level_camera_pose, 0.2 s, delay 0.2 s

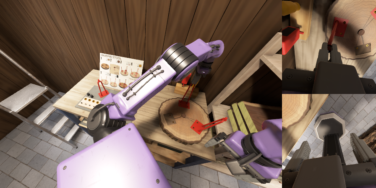R 283 388 47, 0 100 0, 53 0 -85, 94. L 359 420 478, -1 100 -1, -30 -1 -95, 9. Base. Head 58 49. Camera 665, 0 75 66, 100 0 0
R571597262500600500553500415094 L590605369499600499470499405009 B500500500 E500500

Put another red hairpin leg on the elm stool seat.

L590605370500600499470499405039
